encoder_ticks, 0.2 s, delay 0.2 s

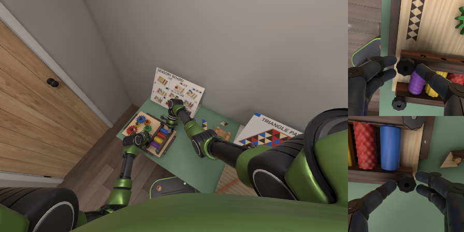R joints -14 23 50 28 -102 43, 506 -62 89, 1 1 -100, 86 -51 0, 29, tips 0 -23 145, 12 22 147, -12 23 146. L joints -10 -12 93 24 -48 141, 421 131 90, -1 1 -100, 79 -61 -1, 28, tips 0 23 145, 12 -22 147, -12 -22 146. Torso joints 837. Base. Camera 98 -10 1025, 48 -8 -87, -16 -99 0
1888,2308,2623,2364,887,2540,29,0,-23,145,12,22,147,-12,23,146,1939,1909,3110,2320,1505,3651,28,0,23,145,12,-22,147,-12,-22,146,837,0,0,2048

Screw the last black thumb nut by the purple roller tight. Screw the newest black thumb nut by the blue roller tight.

1906,2261,2684,2455,989,2742,7,0,-12,142,12,14,145,-12,14,145,1978,1938,3073,2461,1368,3332,4,0,2,138,12,-5,142,-12,-5,141,837,0,0,2048
